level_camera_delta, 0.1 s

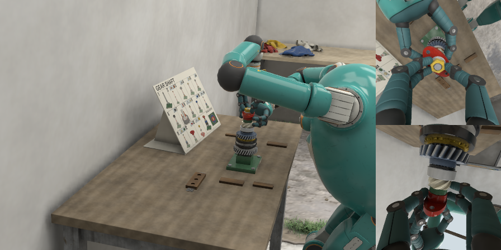R 249 579 1823, -53 10 -84, 83 22 -50, 37, tips 0 -28 146, 12 29 146, -12 23 146. L 245 537 1816, 0 100 -1, 52 -1 -85, 22, tips 0 20 145, 12 -19 146, -12 -19 147. Camera 766, 1 32 95, 100 -3 0

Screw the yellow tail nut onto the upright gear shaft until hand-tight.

R501500503500500501504t500497500i500503500m500503500 L500500501499501500505t500503499i500495500m500497499
